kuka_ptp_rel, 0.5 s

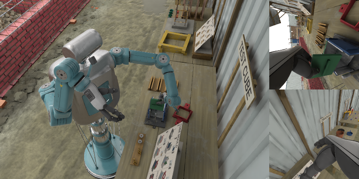R joints 109 11 -24 69 49 -115 88, 514 -114 810, 24 72 -65, 85 -48 -22, 96, tips 15 -12 123, 21 106 124, 4 106 125. L joints 85 50 -118 81 105 -108 140, 303 378 223, -53 -37 -76, 56 -83 1, 0, tips 15 -35 123, 16 -54 125, 7 -45 63. Torso joints 490. Base. Camera 932 -387 1421, -52 44 -73, 67 74 -2

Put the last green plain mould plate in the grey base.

L: PTP_REL {A1 -1.64, A2 -3.20, A3 -1.05, A4 -2.10, A5 -1.24, A6 -0.59, A7 2.29}
